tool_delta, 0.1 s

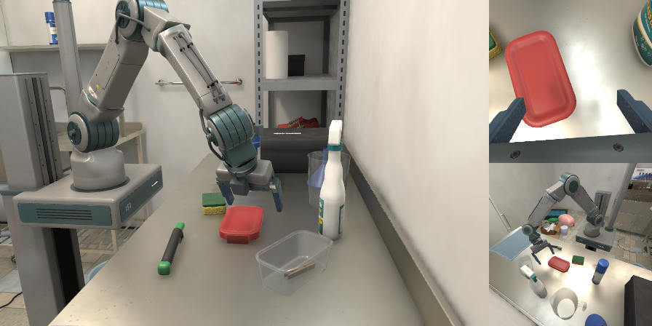R 15 307 774, 20 86 48, 92 0 -39, 110. Camera 1306, -1 27 96, 100 2 0

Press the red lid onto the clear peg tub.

R513469533509500485500
